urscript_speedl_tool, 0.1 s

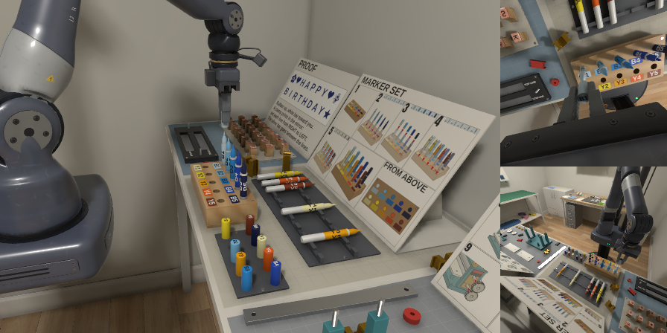R -58 261 892, 0 100 -1, 29 -1 -96, 16. Base. Camera 441, 1 41 91, 100 -2 0

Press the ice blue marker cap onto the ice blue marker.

speedl(in_tool([0.000, -0.006, 0.080, 0.00, 0.00, 0.00]), a=5)
rq_move(255)
set_base([0.000, 0.000, 0.00])
